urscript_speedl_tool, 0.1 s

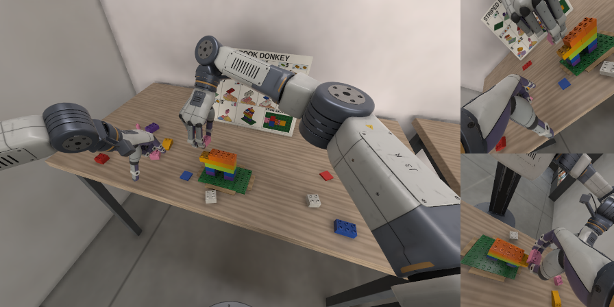R -76 354 403, 0 100 -1, -44 -1 -90, 26, tips 15 25 124, 23 66 125, 6 66 125, -10 42 56, -22 41 51. L -235 406 360, 0 100 0, -43 0 -90, 71, tips 15 12 123, 15 -104 124, 6 -44 74, -10 -40 66, -22 -39 59. Base. Head -2 46. Camera 1246, 0 71 70, 100 0 0

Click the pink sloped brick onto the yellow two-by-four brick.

speedl(in_tool([-0.015, 0.008, 0.091, 0.07, -0.01, -0.25]), a=5) # right
rq_move(227) # right
set_thumb([0.000, 0.000, 0.000]) # right
set_index([0.000, 0.000, 0.000]) # right
set_middle([0.000, 0.000, 0.000]) # right
set_ring([0.000, 0.000, 0.000]) # right
set_little([0.000, 0.000, 0.000]) # right
speedl(in_tool([0.000, 0.000, 0.000, 0.00, 0.00, 0.00]), a=5) # left
rq_move(65) # left
set_thumb([0.000, 0.000, 0.000]) # left
set_index([0.000, 0.000, 0.000]) # left
set_middle([0.000, 0.000, 0.000]) # left
set_ring([0.000, 0.000, 0.000]) # left
set_little([0.000, 0.000, 0.000]) # left
set_base([0.000, 0.000, 0.00])
set_head([0.00, 0.00])
